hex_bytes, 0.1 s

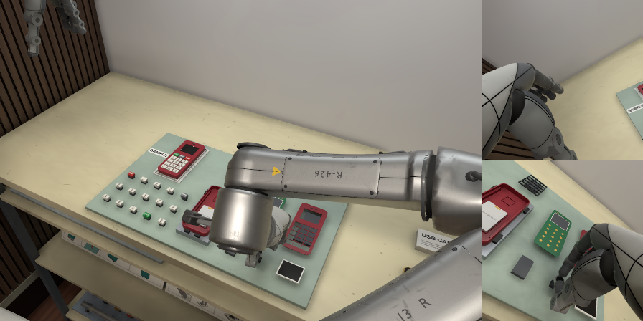R 46 590 432, 0 100 0, 48 0 88, 1, tips 18 38 122, 19 63 124, 7 47 71, -11 45 64. L -350 304 719, 0 100 0, -32 0 -95, 104, tips 9 10 133, 25 -112 135, 7 -113 135, -11 -113 131. Camera 628, 1 65 76, 100 -2 0

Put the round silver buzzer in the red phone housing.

8478347AF800800800FFF800800800800800800800800800800800800800800800800800800000800800800800800800800800800800800800
